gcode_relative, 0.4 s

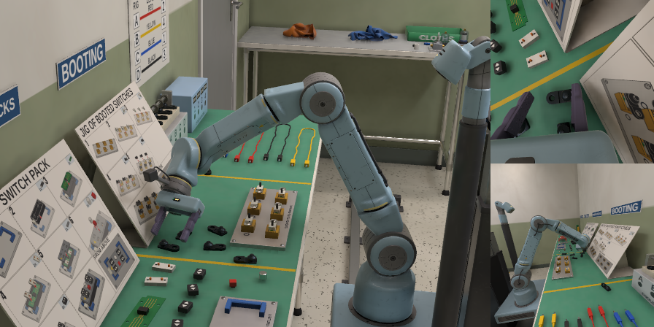R 576 197 39, 23 73 -64, 95 -31 -1, 63. Base. Camera 195 1543 730, 13 -92 -36, -99 -15 2

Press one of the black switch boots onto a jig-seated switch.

G91 G1 X-2.2 Y-2.1 Z-16.5
